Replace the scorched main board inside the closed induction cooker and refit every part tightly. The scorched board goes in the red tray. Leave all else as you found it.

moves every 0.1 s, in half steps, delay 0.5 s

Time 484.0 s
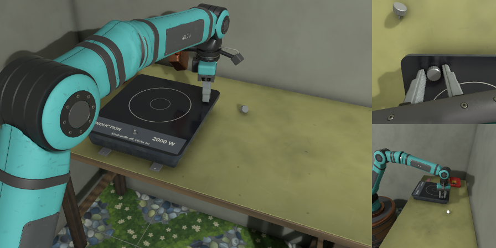C537 R517646478500600500506500400032

hold
R499496497500500500500
hold
R499496497502500501468
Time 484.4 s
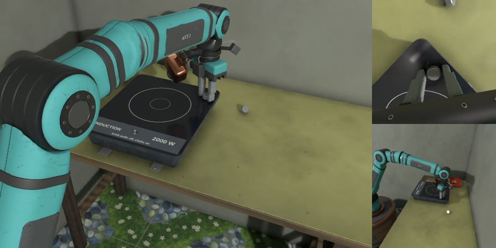C537 R517646478500600500569500427032

hold
hold
R501496498500500500500
R501496498500518500500
R501496498500558500500
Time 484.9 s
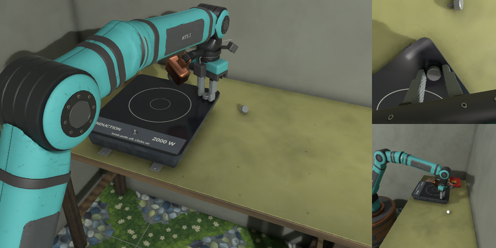C537 R517646478500600500571500430031

R501496498500600500500
R501496498500624500500
R501496498500630500500
R501496498500630500500
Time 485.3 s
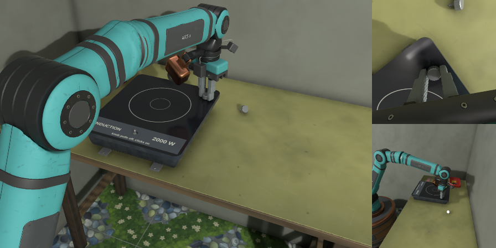C537 R517646478500600500571500429023

R501496498500630500500
R501496496501630498500
R501496496501632498500
R501496496501632498500
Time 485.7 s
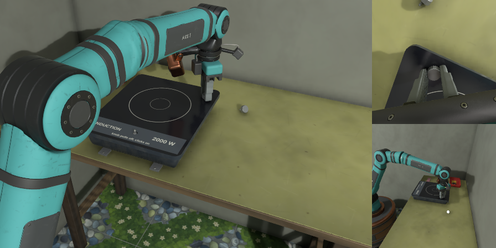C537 R517646478500600500519500402023

R501496498501632498500
R501496498501630498500
R501496498501630498500
R501496498501630498500
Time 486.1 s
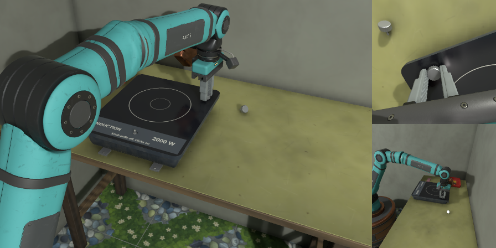C537 R517646478500600500442500419023

R501496496501630498500
R501496496500630500500
R501496496500632500500
R501496496500632500500
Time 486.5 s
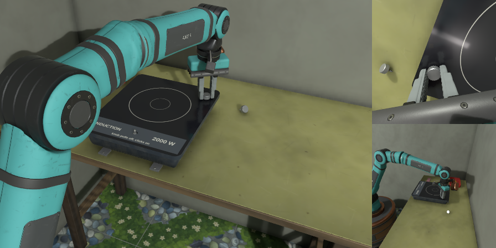C537 R517646478500600500400500497023

R499496497500632500500
R499496497500630500500
R499496497500614500500
R501496498500586500500
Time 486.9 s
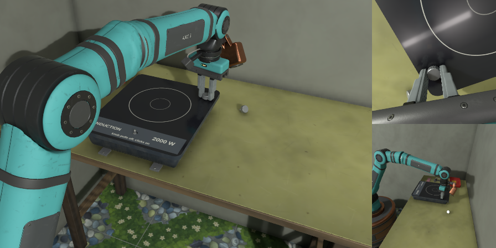C537 R517646478500600500429500570023

R501496496500560500500
R501496496500548500500
R501496496500544500500
R501496498500544500500
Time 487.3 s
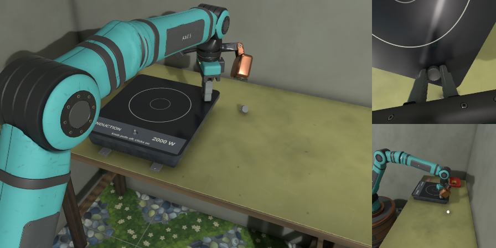C537 R517646478500600500492500600023

R501496498500542500500
R499496497500542500500
R501496498500544500500
R501496498500544500500
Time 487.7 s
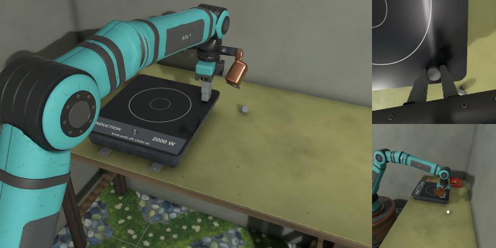C537 R517646478500600500535500594023

R501496498500544500500
R501496496500544500500
R501496498500544500500
R501496498500542500500
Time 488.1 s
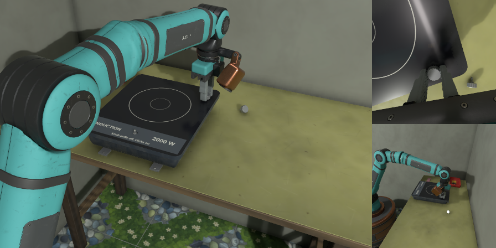C537 R517646478500600500558500581023

R501496498500542500500
R501496498500544500500
R501496498500540500500
R501496498500530500500
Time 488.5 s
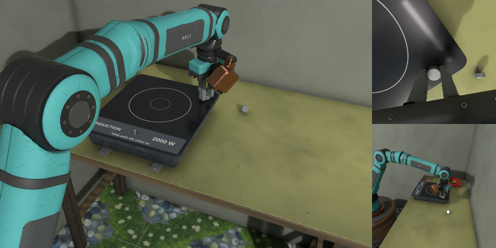C537 R517646478500600500578500562023

R501496498500522500500
R501496498500516500500
R501496498500516500500
R501496498500516500500
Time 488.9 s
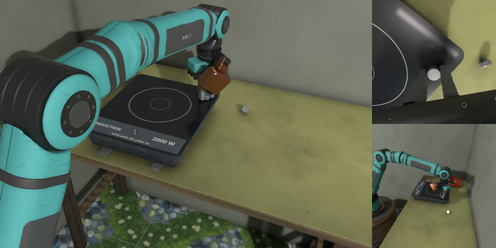C537 R517646478500600500591500543023

R501496498502516501500
R501496498500500500500
hold
hold
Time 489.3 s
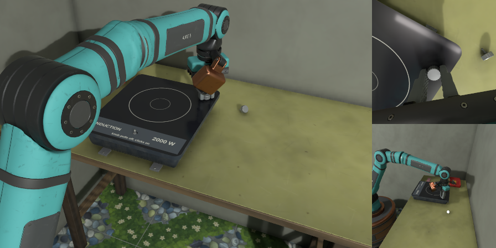C537 R517646478500600499596500529023

hold
hold
R501496498500498500512
hold
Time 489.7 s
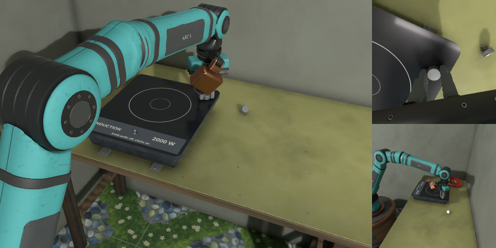C537 R517646478500600499597500525023

hold
hold
hold
R499486497
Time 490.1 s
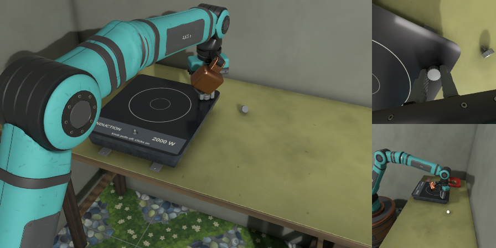C537 R517646478500600499596500526023

R500468496
R513460499504496501500
R533466503506490500500
R563480510512482503500
R586488517517474507505
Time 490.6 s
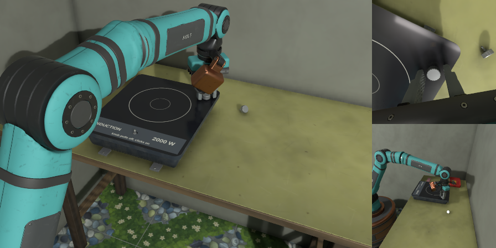C537 R517646478500600499596500527035

R602496519522466509500
R608508522525460512500
R598526518525462512500
R583546514521466513500
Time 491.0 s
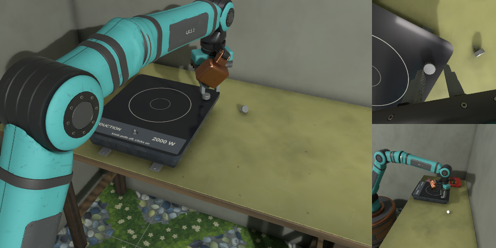C537 R520640478499600501595500530035

R556558510516476509500
R530558506509486504500
R510540502504494501500
R501518498
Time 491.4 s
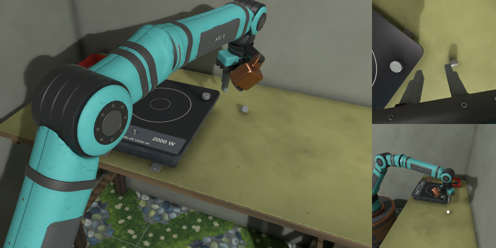C537 R538641482492599513587501550040

hold
hold
hold
hold
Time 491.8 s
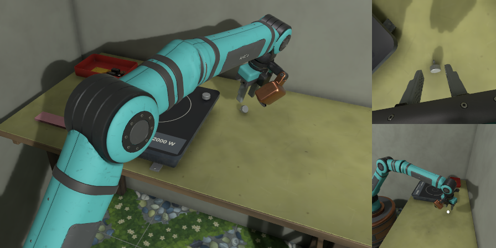C537 R548652484484597520578500562040

hold
hold
R498498499
hold
hold
R498496499
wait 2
R500520496502502501500
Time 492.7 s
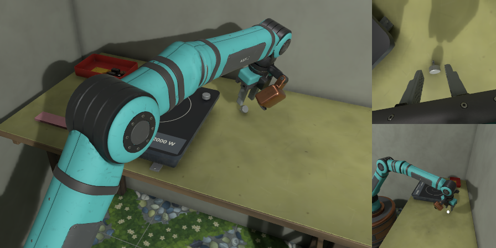C537 R548653484484597520578500562040

R500540494502506501500
R500548494
R501538496
R500520496
hold
R499498497
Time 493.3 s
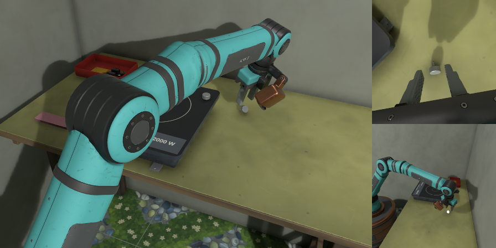C537 R548653484484597520579500562040

hold
hold
R501498498500500500460
hold
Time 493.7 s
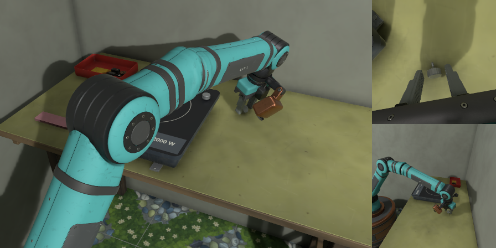C537 R548661484484596521580500560040

hold
R498496499
R498488499
R498472499
R499448497
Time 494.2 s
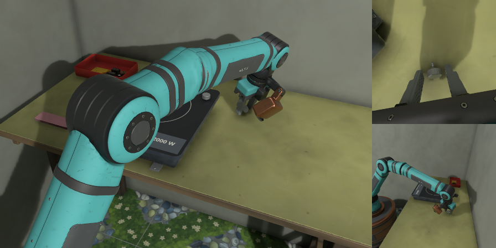C537 R548661484484596521580500560032

R499424497
R491404494499498497500
R478390491497496497500
R452394481494488493500
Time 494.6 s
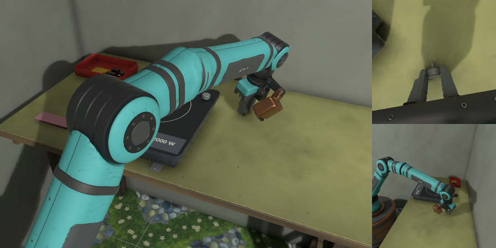C537 R548661484484596521580500560023

R423416471488478491500
R401444462484470485500
R388472457481464482500
R382488455479458477500
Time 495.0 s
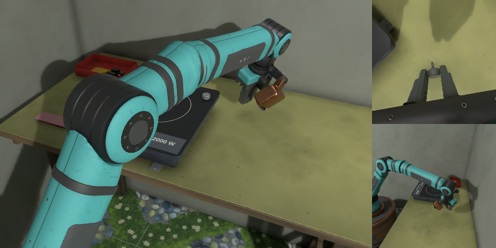C537 R547648483485597521580500560023

R382496455478454474500
R384498456480452470500
R386498457483450467500
R388496457484448465500
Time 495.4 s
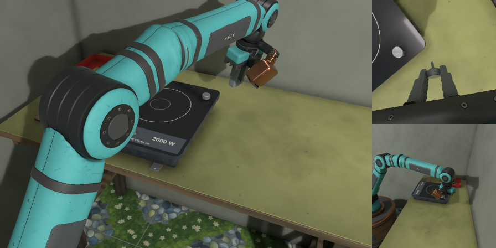C537 R536634480488598514573499569023

R388494457487446462500
R389494460490446461500
R388494462494446461500
R387494464498446462500
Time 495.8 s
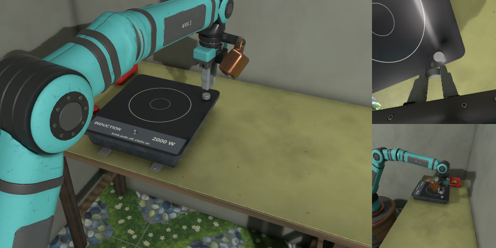C537 R512634471505600498548500588023

R385494465500448463500
R384492467503452465500
R384492467504454467500
R383496468507458471500
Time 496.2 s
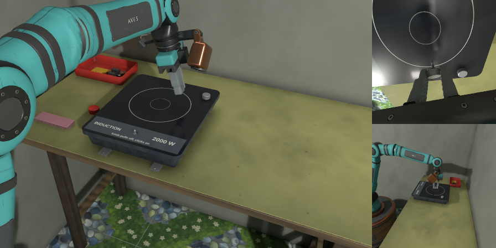C537 R492633464529596496516500599023

R384500467508460475500
R393512470508468480500
R409528474506476485500
R436540483506484491500
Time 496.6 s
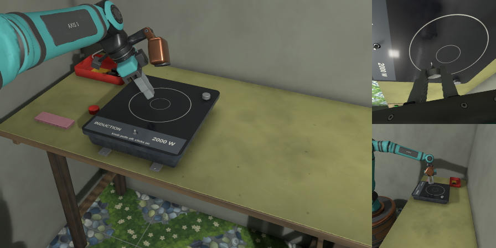C537 R472633459550586508484500599023

R464542488
R483530493
R495516496
hold
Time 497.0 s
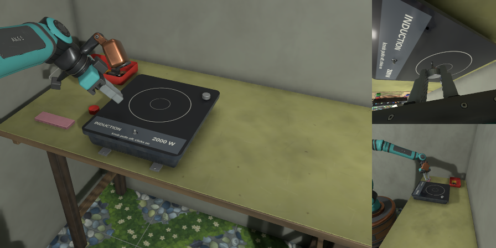C537 R452634454560576524462500592023

hold
hold
hold
R498498499
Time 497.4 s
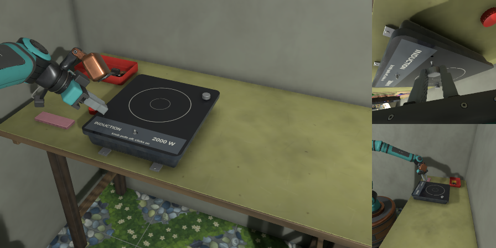C537 R445641452561574529457500590023

R498502499
R498506499
R501510498
R501512498
R499512497
R499512497
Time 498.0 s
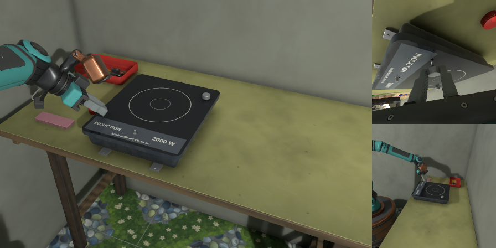C537 R445641452560574529457500590023

hold
R499502497
R499496497
hold
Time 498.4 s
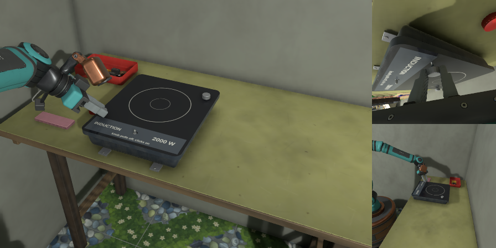C537 R445643453561574529457500590023

hold
hold
hold
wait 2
R499498497
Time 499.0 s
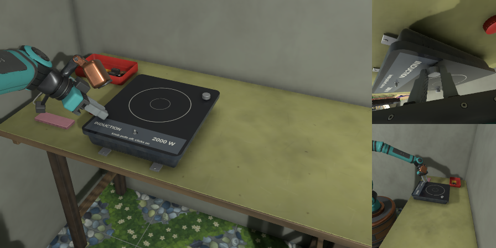C537 R445644453561574529457500590023

hold
R499500497
hold
hold
R499498497
R501498496
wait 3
R501498498
hold
R501498496
R502498494
R501500496
R500500496
R497498497
R496498499500500500500
R498498499500498500500
R497498501500496500500
hold
R500498500
R501498498500500500500
hold
hold
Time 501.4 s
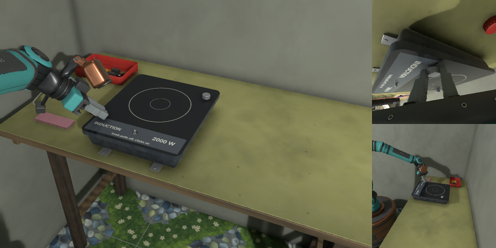C537 R445644453561574529456500590023

hold
hold
R499498497500500500512
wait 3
R501492498
R503480499
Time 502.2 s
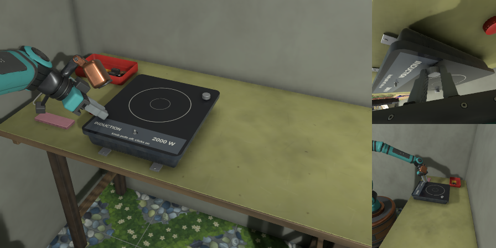C537 R445644453560574529456500590023

R504470501499494502500
R500472504496468505500
R495482507494438510500
R493490506491422512500
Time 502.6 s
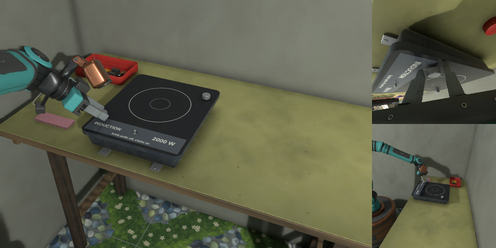C537 R445645453560574529456500590035

R492494503492422510500
R491494505491428507500
R490494503491432507500
R491496501491432507500
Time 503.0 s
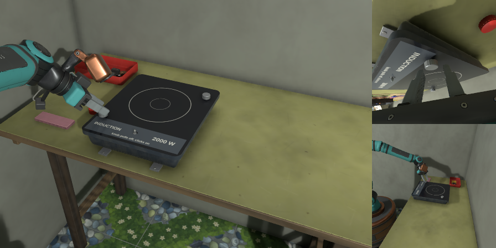C537 R445641454556576534447501585035

R492496499489432506500
R492496499488432504500
R491496496487430501500
R491496496487424501500
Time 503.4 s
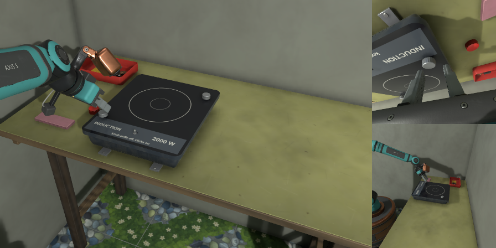C537 R443640455528582550412501547035

R491496494486416499500
R492496493483406495500
R493496491481394493500
R494496489481384488500
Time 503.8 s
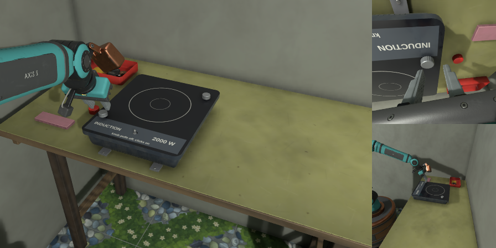C537 R442640455504586550400501507035

R498496488483380484500
R501496487486378481500
R505496487489378478500
R507496488492376477500
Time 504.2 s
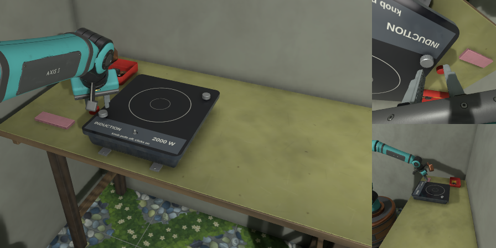C537 R440640454482591536412501453035

R508494490497376475500
R509496493501378475500
R510494496506378474500
R512494498509378478500
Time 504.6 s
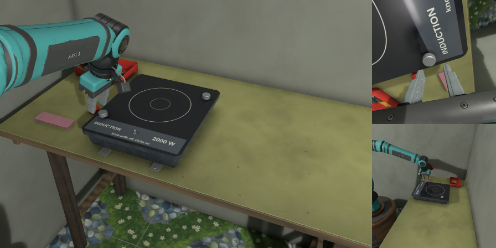C537 R440640453474596513459502409035

R512492503514378480500
R509494504514394486500
R506494500510434491500
R503496499504472495500
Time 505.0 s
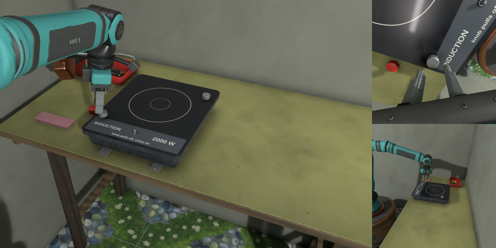C537 R442639451488599496542501409035

hold
hold
hold
hold
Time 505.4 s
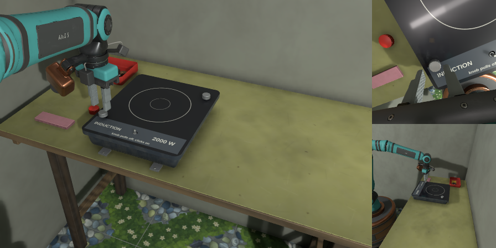C537 R443639452499600499589500453035

hold
R501498496
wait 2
R501496496
hold
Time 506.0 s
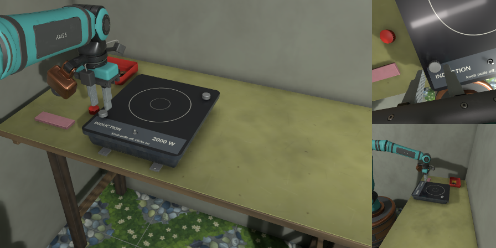C537 R444639452500600500590500456035

hold
R499514497
R499530497
R499538497
R501530498
R501516498
hold
